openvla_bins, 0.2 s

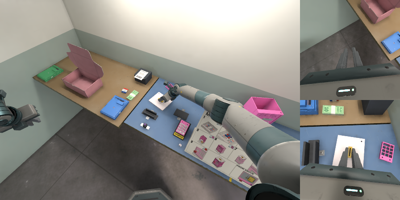R 84 -6 1073, -40 24 88, 68 -56 46, 15. L -548 102 646, -30 24 92, 80 -47 38, 20. Base. Camera 857, 0 -63 -78

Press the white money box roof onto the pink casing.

128 127 127 128 128 128 17 128 128 128 128 128 128 39 128 128 128
